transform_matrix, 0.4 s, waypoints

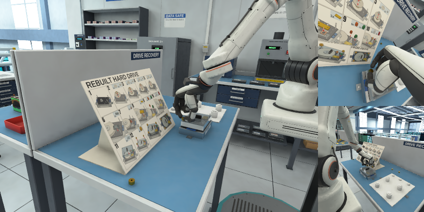R 487 307 54, 2 -1 -100, 83 -55 2, 8, tips 24 45 154, 25 88 156, 9 61 104, -14 57 90, -30 56 83. Base. Camera 218 1053 369, 45 -84 -31, -88 -48 4
matrix: 0.553 0.833 0.017 0.487 0.833 -0.553 -0.015 0.307 -0.003 0.023 -1.000 0.054; gripper: 0.008; thumb: 0.024 0.045 0.154; index: 0.025 0.088 0.156; middle: 0.009 0.061 0.104; ring: -0.014 0.057 0.090; little: -0.030 0.056 0.083
base: 0.000 0.000 0.000

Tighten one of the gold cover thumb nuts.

matrix: -0.133 0.991 0.030 0.487 0.991 0.133 0.007 0.307 0.002 0.031 -1.000 0.054; thumb: 0.024 0.046 0.154; index: 0.025 0.087 0.156; middle: 0.008 0.062 0.105; ring: -0.014 0.057 0.093; little: -0.030 0.056 0.084
base: 0.000 0.001 0.000
